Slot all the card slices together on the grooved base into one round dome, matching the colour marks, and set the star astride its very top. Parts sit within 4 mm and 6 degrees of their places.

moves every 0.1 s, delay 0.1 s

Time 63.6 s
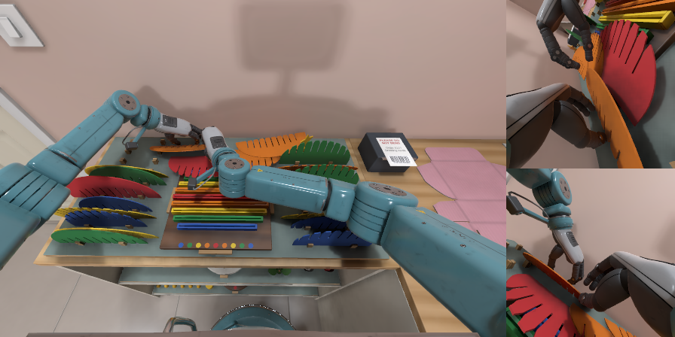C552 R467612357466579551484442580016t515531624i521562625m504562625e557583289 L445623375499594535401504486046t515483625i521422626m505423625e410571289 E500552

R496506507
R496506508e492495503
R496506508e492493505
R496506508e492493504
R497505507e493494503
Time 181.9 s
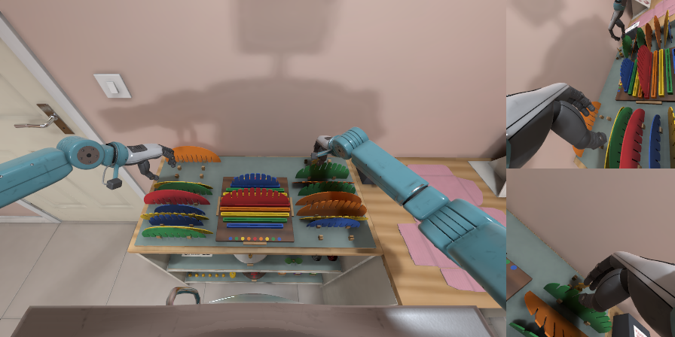C552 R564645373500600502501498600018t515530624i521563625m504563625e592587281 L431628348509599510435513425047t515484624i521422625m504422625e378564265 E500552

R522501504499500500500
R509500502
hold
R500500500
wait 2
R500508500t500502500i500497500m500497500
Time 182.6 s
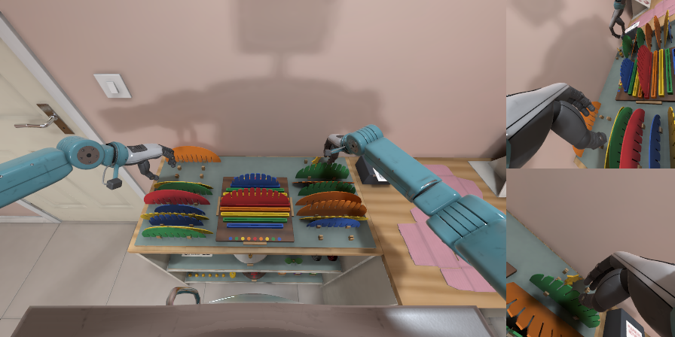C552 R572645375500600501501499600018t515530624i521563625m504563625e594584282 L431628348509599510435513425047t515484624i521422625m504422625e378564265 E500552

R500517500499501499500t500505500i500495500m500495500
R500520500i500495500m500495500
R499517501t500504500i500494500m500494500
R500511500t500504500i500494500m500494500
R500504500i500494500m500494500
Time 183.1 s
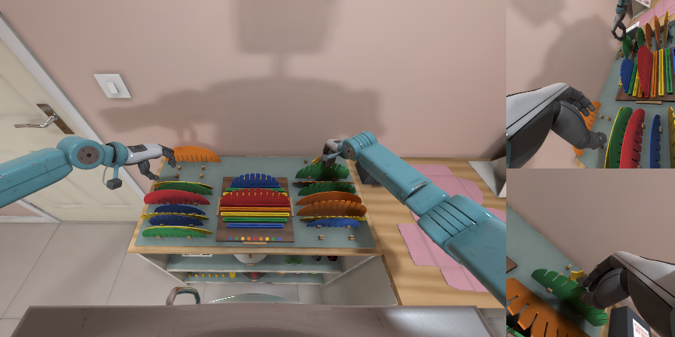C552 R572652375500600500502500600008t515535624i521558626m504558626e591586283 L431628348509599510435513425047t515484624i521422625m504422625e378564265 E500552

Rt500504500i500494499m500494499
Rt500504500
Rt500501499i500498499m500499499
Rt501505498i500497499m501499499
Rt501509497i500494498m501497499
Rt501510497m501497499
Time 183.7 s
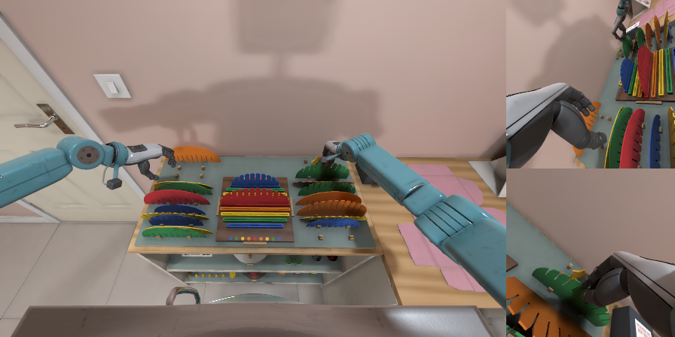C552 R572653375500600500502500600000t515537624i521552625m504552625e590586283 L431628348509599510435513425047t515484624i521422625m504422625e378564265 E500552

R500498500i499494498
R500490500t501510497i499493497m500496498
R500481500
R500477500500499500500
R500479500
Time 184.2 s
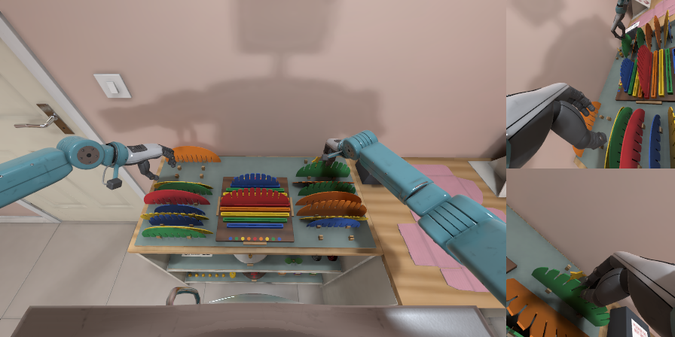C552 R572649375501600500502500600000t515539624i521551625m504552625e592585282 L431628348509599510435513425047t515484624i521422625m504422625e378564265 E500552

R500487501
hold
hold
hold
hold
